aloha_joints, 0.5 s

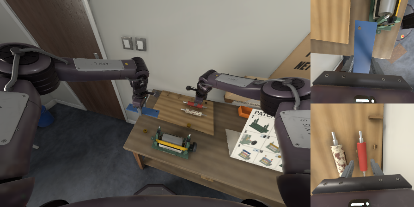R joints 96 30 -124 57 -53 4 -126, 693 -316 885, 32 -12 -94, 88 -33 34, 50. L joints 110 15 -119 82 -69 22 49, 541 75 967, 0 0 -100, -95 30 0, 49. Torso joints 740. Base. Camera 138 -2 1451, 69 0 -73, 0 -100 0
[1.922, 0.266, -2.069, 1.435, -1.212, 0.385, 0.849, 0.45, 1.672, 0.517, -2.164, 1.003, -0.922, 0.078, -2.191, 0.46, 0.740, 0.000, 0.000, 0.000]

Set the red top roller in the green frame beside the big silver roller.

[1.923, 0.266, -2.069, 1.433, -1.213, 0.386, 0.848, 0.36, 1.626, 0.480, -2.175, 0.926, -0.894, 0.094, -2.208, 0.46, 0.740, 0.000, 0.000, 0.000]
